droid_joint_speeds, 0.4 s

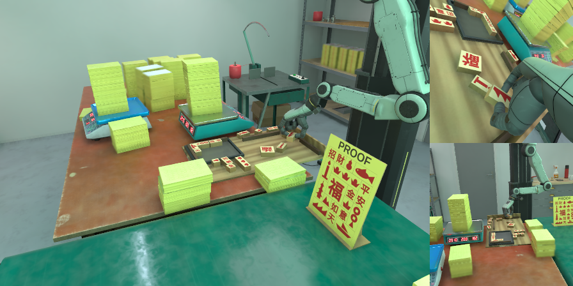R joints 91 -35 126 18 -58 -31, 150 -248 843, 1 -1 -100, 42 -91 2, 13, tips 23 34 128, 24 77 131, 8 54 76, -13 51 68. Torso joints 739. Base. Camera 1111 614 1439, -48 -76 -44, -83 55 -4

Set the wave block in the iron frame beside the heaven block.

[-0.71, 0.29, -0.16, -0.16, 0.04, 0.33, 1.00, 0.000, 0.000, 0.000, 0.000, 0.000, 0.000, 0.000, 0.000, 0.000, 0.000, 0.000, 0.000, 0.000, 0.000, 0.000, 0.000]
